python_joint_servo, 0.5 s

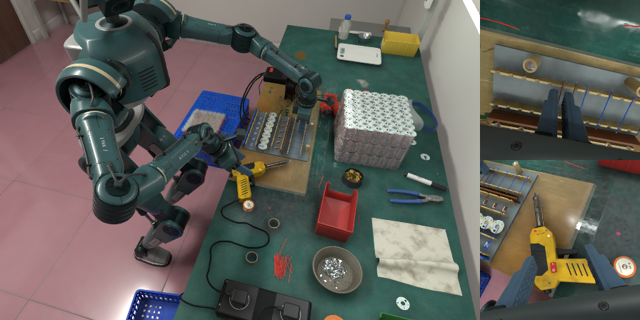R joints 78 58 -99 130 40 -55 59, 438 -138 101, 55 31 -78, 48 -87 -1, 62. L joints 80 15 -94 46 87 -78 28, 610 150 33, 0 0 -100, -7 -100 0, 7. Torso joints 340. Base. Camera 550 -822 868, -12 67 -73, 98 19 1
right.servo_j([1.366, 1.010, -1.726, 2.276, 0.693, -0.960, 1.030])
right.gripper.move(0.062)
left.servo_j([1.390, 0.255, -1.647, 0.800, 1.527, -1.357, 0.486])
left.gripper.move(0.007)
torso.move(0.340)
base.move(0.000, 0.000, 0.000)

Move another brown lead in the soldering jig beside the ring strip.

left.servo_j([1.377, 0.244, -1.647, 0.781, 1.522, -1.346, 0.478])
left.gripper.move(0.009)
